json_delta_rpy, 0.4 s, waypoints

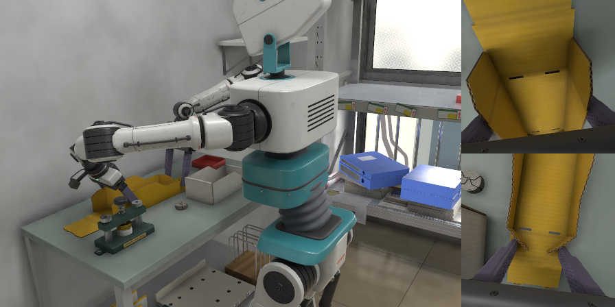R 505 0 888, 2 25 -97, 100 -8 1, 78. L 521 217 877, -4 -50 -87, 100 -8 0, 115. Base. Camera -531 1041 1476, 57 -76 -32, -81 -59 -4

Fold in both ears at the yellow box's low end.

{"right": {"position": {"x": 3.9, "y": 51.1, "z": 0.2}, "rotation": {"roll": 0.7, "pitch": 0.1, "yaw": -0.1}, "grip": 0.43}, "left": {"position": {"x": -0.8, "y": -0.9, "z": -2.0}, "rotation": {"roll": 0.0, "pitch": 0.1, "yaw": 0.0}, "grip": 0.86}, "base": {"forward": -0.1, "left": 0.0, "turn_left": 0.0}}
